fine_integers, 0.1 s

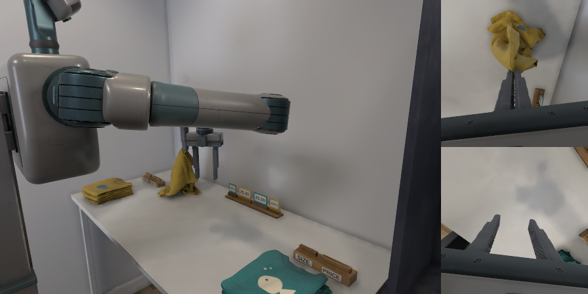R 522 -52 238, 0 -1 -100, 58 -82 1, 60. L 682 315 261, 1 0 -100, 96 26 1, 3. Base. Camera -114 -859 582, 64 73 -22, 75 -66 -2
52208,-5183,23751,29882,9487,-28,5975,68209,31549,26120,19026,24956,104,335,0,0,0

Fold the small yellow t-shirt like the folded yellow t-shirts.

52221,-5186,23751,29882,9488,-25,5975,68014,31471,27179,19122,24887,-53,516,-1,14,-1
